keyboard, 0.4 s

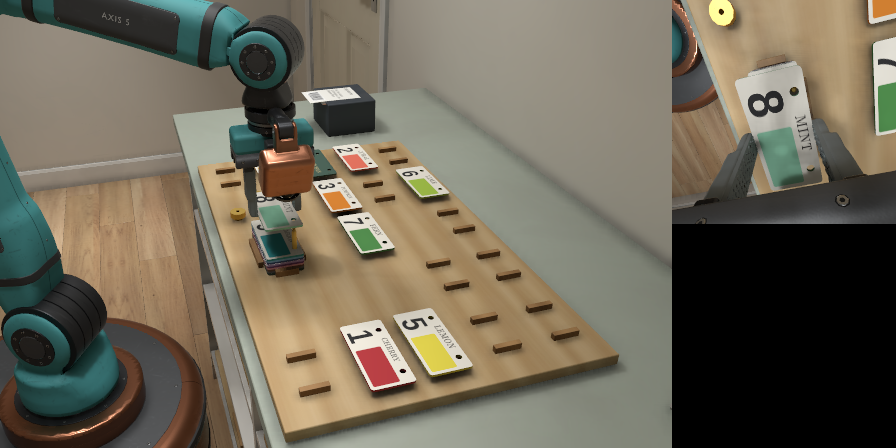R -92 465 889, 0 100 0, 95 0 30, 54. Camera 565, 0 49 87, 100 0 0

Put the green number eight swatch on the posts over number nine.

> f22 s1 x10
